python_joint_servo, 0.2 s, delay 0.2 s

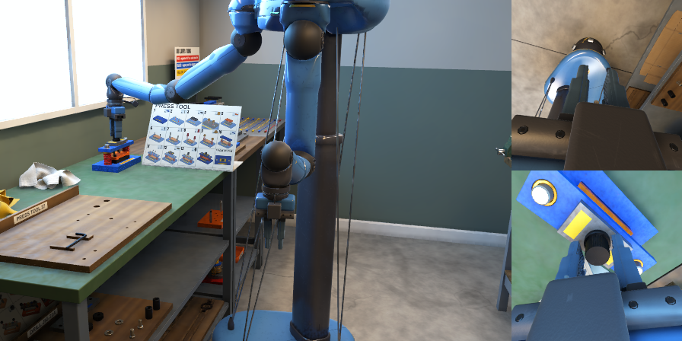R joints 49 50 50 1 -100 -65, 493 -685 992, 3 1 -100, 27 -96 0, 36. L joints 51 -7 119 0 -112 9, 271 451 897, 0 0 -100, 87 -50 0, 21. Torso joints 733. Base. Camera 783 1491 1376, -39 -89 -24, -92 40 2
right.servo_j([0.858, 0.879, 0.877, 0.025, -1.743, -1.131])
right.gripper.move(0.036)
left.servo_j([0.891, -0.115, 2.082, 0.001, -1.962, 0.154])
left.gripper.move(0.021)
torso.move(0.733)
base.move(0.000, 0.000, 0.000)

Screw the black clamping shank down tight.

right.servo_j([0.858, 0.880, 0.873, 0.026, -1.743, -1.230])
right.gripper.move(0.000)
